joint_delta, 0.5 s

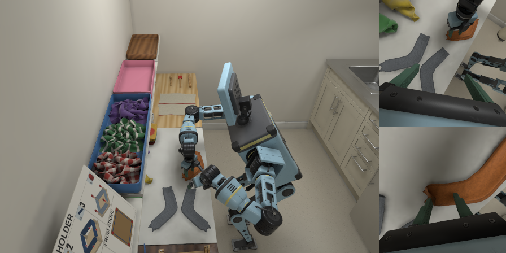R joints 119 6 -94 94 88 -87 128, 441 46 32, -4 -2 -100, -63 -77 4, 51. L joints 138 84 -85 128 116 -77 -24, 401 290 211, 17 -48 -86, -94 -35 1, 110. Torso joints 316. Base. Camera 518 1239 1348, -5 -78 -62, -100 5 2

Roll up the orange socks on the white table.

R487499491496487509498500 B500500500
